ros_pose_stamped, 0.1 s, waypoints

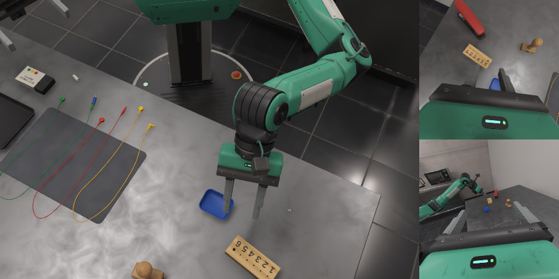R 449 -316 307, 78 61 -14, 62 -79 0, 110. L 788 28 130, 55 -19 -81, -34 -94 -1, 45. Camera 1028 -69 839, -49 7 -87, 13 99 1
right_pose: {position: {x: 0.4490, y: -0.3158, z: 0.3068}, orientation: {x: -0.714, y: -0.248, z: -0.620, w: 0.212}}
right_gripper: {position: 0.1100}
left_pose: {position: {x: 0.7876, y: 0.0277, z: 0.1297}, orientation: {x: 0.937, y: -0.166, z: 0.302, w: 0.047}}
left_gripper: {position: 0.0451}

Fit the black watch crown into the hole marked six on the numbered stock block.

finished: true
